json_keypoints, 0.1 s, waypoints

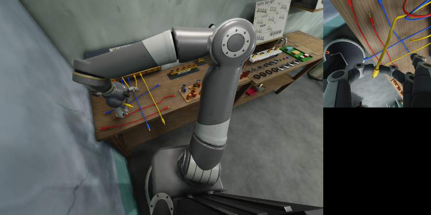R 382 287 189, 22 -17 -96, 94 -23 25, 9, tips 0 -19 157, 30 99 175, 0 13 159, -30 99 175. Base. Camera 11 148 692, 56 -6 -83, -11 -99 0
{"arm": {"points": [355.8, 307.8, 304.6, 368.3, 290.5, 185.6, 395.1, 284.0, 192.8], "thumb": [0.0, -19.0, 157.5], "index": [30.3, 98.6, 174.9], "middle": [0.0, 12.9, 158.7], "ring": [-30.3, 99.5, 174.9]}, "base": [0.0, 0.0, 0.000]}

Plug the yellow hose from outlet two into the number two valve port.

{"arm": {"points": [389.3, 297.1, 303.0, 419.2, 282.4, 187.2, 437.7, 287.1, 193.2], "thumb": [0.0, -7.1, 151.1], "index": [30.3, 97.2, 175.7], "middle": [0.0, -5.6, 148.2], "ring": [-30.3, 99.2, 175.0]}}
